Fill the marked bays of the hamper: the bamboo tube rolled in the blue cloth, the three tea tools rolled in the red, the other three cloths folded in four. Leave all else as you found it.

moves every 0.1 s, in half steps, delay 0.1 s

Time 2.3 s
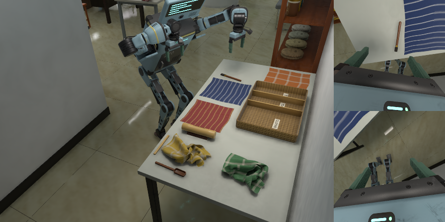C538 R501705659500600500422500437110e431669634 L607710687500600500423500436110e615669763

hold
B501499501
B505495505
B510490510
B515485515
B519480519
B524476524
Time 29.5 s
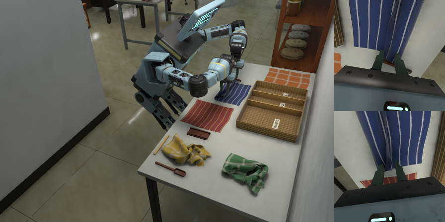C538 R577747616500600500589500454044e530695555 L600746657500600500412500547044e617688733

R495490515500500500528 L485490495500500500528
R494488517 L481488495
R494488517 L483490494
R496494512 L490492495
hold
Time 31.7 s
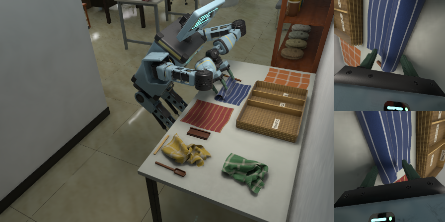C538 R575752624553580472571440463068e539693564 L592752654553580472429560537066e616685720

R502504499499498498500 L502504499499500498500
hold
R499500498500500500500 L500500500
hold
R500500500500500500496 L500500500500500500496
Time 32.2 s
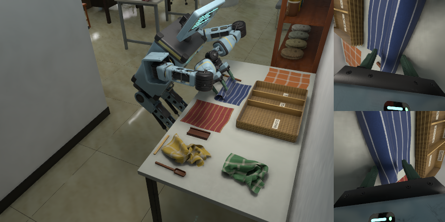C538 R576753623555579472570438463068e539693564 L592753654554579471430561536066e616686720

R498504501 L501504502
R498508501500500500496 L499508503500500500496
R498508501 L496508501500500500496
R498506501500500500496
L498502501500500500496
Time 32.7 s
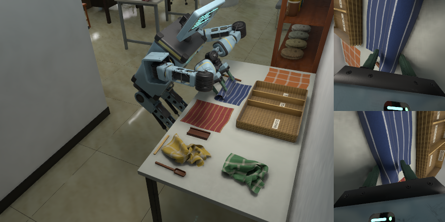C538 R575754624555579472570438463055e539694564 L592754654555579471430562536057e616686720

R500502500500500500496
L500502500500500500496
R500500500500500500496
L500500500500500500496
R500500500500500500496
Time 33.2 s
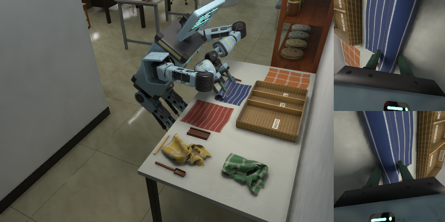C538 R575754624555579472570438463047e539695564 L592754655555579471430562536047e616687719

L500500500500500500496
R500502500
hold
R500502500498500501496
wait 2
R502498499508500514500 L504496499507500512500
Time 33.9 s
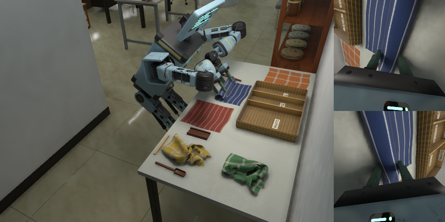C538 R575754624555578471569438464046e539695564 L592754655555579471430562536047e616687719

R504494499515500527500 L506492498515500527500
R506490498517500532500 L506490498517500532500
R504488499517500532500 L506488498517500532500
R504488499517500532500e486494486 L506488498516500530500
R504490499519500531500e487494490 L505490496514500531506e499494515
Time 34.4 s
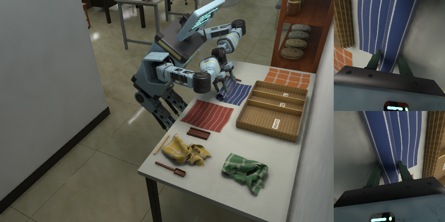C538 R576752623531594483583465456046e535693559 L593752654531594484417535544046e617685727

R504490499519500531500 L505492496515500533500
R504492500517500532500 L506492498517500532500
R504498500517498532500 L504500499516500530500
R506498500518498530500 L505498496514500531500
R504500500518500530500 L505500496515498533500
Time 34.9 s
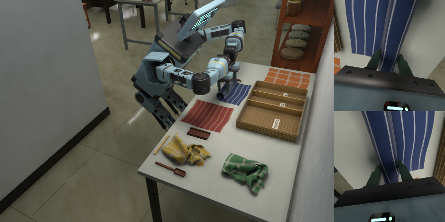C538 R577751622502600499588498453046e534696558 L594751653502600499412502547046e617687727

R504502500516500530500 L503502497516500530500
R503504501517498532500 L501506497516500530500
R501504502519498531500 L499506498516498530500e501516480
R499506503518500530500e513518512 L499508498516500530500
R499506503516500530500 L499508498516500530500
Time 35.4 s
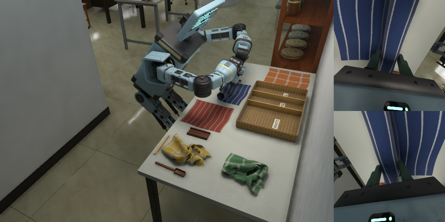C538 R578752622473595514584530455046e537701561 L595752653473595514416470545046e618692722

R499506503516498530500 L500508500517498532500
R501506504519498531500 L500508500517498532500
R501506502519500531500 L498508501516500530500
R499506503515500528500 L497508499515500528500
R499504503509498518500 L497506499511500517500
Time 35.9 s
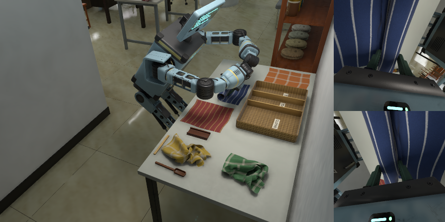C538 R578753622448581528571559462046e541708566 L595753653447581527429441538046e617701715

R499502503 L499504498505500507500
hold
hold
hold
R497496503500500500520 L496498501501498497520
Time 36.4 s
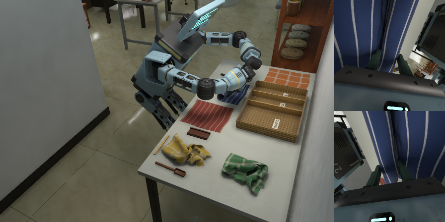C538 R578754622445579528570562463046e542709567 L595753653445578528431438537046e617702714

R495494504499500498523 L494494502500498496524
R498492501492500486500e492480490 L498492501494500485500e503476514
R501492497486500475504e486470482 L502494499488500475509e502468521
R503492497484500470500e484468481 L504494499484500470500
R502496499483500468500 L504496500483500468500
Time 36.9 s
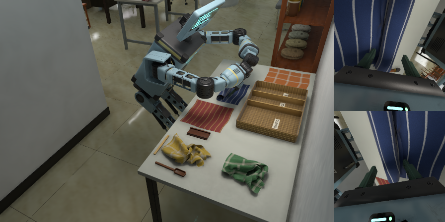C538 R578752622458588522578548459073e539704564 L594752653458588522422452541073e617696718

R504496499483500468500 L504494499483500468500
R501496497483500468504 L502494499483500468504
R501496497483500468500 L500494500483500468500
R500498500484500470500 L500496500483500468500
R500498500484500470500 L500498500484500470500e496470519
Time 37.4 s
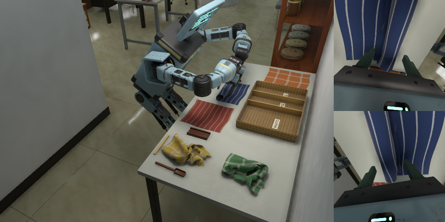C538 R578751622486599508587516454077e535698560 L595750653486599507412485546077e617689725

R498500501484500470500e491478493 L500498500484500470500
R498500501483500468500 L498498501483500468500
R498500501481500469500 L498500501483500468500
R499504498482500470500 L500504500486500469500
R501504497484500470496 L500504500486500469496
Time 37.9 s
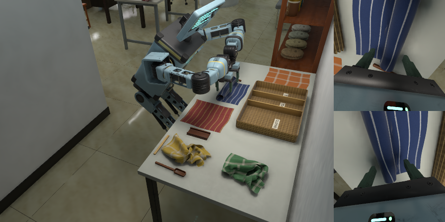C538 R578751622515598492587483454077e534693558 L595751653515599492413517546077e616683728

R501506497484500470500 L500504500483500468500
R499506498483500468497 L502504499483500468497
R502506499481500469500 L502506499484500470500
R503504497481500469496 L503506497484500470496
R506504498484500470500 L504506499483500468500
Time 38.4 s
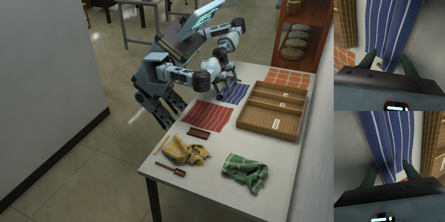C538 R578752622543587477577451460066e536692561 L595752653543588477422548540066e616683725

R505504496485500472500e515496518 L504504499486500469500
R502504499489500483500 L501502497491500482500
hold
R500500500499500498500
L500500500500500500500
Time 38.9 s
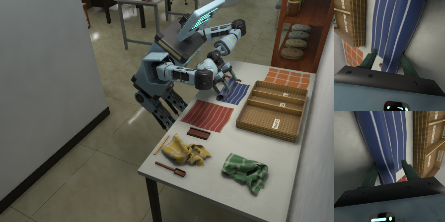C538 R579752622555579471570438463066e538691563 L596752652554579471430561536066e616684721

hold
R500502500501500502496 L501500502500500500496
R496504501 L497504503
R493508503500500500496 L493508503500500500496
R493508503500500500496 L493508503500500500496
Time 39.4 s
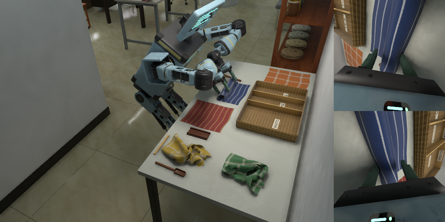C538 R578753622554579471570438463060e538692563 L595753653554579471430561536062e616684721

R496506501500500500496 L496506501
R499502503500500500496 L500502500500500500496
R501500502500500500496
R500500500500500500496 L500500500500500500496
R500500500500500500496
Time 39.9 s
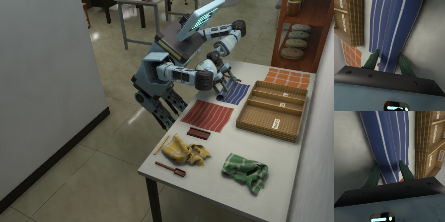C538 R578754622554579471570438463050e539693563 L594754653554579471430561536050e616685720

R500500500500500500496 L500500500500500500496
R500500500500500500496
L500500500500500500496
R500500500500500500496
L500500500500500500496
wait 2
R502500499507500512500 L502500499507500512500e497486510
R502500499515500527500 L504500499514500525500
